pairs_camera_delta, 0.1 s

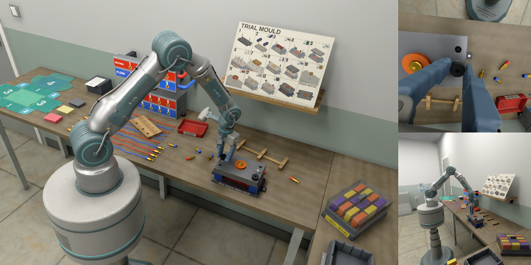R 99 101 1437, -9 77 63, -77 -46 44, 29. Camera 1059, 2 -80 -60

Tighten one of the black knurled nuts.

position x=+7 y=-2 z=+4 rotation rx=-0.2 ry=+24.4 rz=+17.7 grip=-11
